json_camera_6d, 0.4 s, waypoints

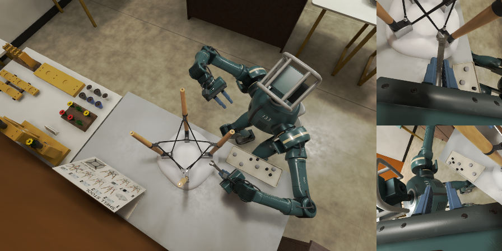R 184 -105 966, 69 65 33, -72 57 40, 28. L 177 246 1056, -34 -18 92, 75 -64 15, 12. Base. Camera 2003, -6 -40 -91
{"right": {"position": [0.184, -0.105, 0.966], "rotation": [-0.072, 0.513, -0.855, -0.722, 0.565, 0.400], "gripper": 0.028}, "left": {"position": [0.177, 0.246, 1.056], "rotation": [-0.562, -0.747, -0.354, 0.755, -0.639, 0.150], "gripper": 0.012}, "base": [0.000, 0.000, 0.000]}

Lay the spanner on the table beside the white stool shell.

{"right": {"position": [0.208, -0.062, 0.929], "rotation": [0.175, 0.485, -0.857, -0.830, 0.540, 0.137], "gripper": 0.029}, "left": {"position": [0.250, 0.170, 1.010], "rotation": [-0.517, -0.752, -0.409, 0.811, -0.584, 0.048], "gripper": 0.000}, "base": [0.000, 0.000, 0.000]}
